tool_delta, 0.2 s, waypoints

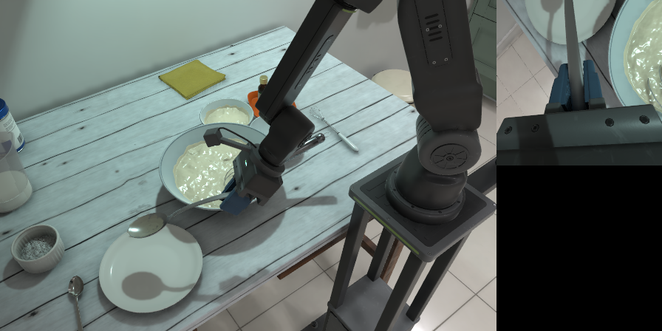R -39 602 500, -58 79 -18, -13 13 98, 14. Camera 1506, -1 71 70, 100 1 0

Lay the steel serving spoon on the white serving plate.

R501480536498499501486
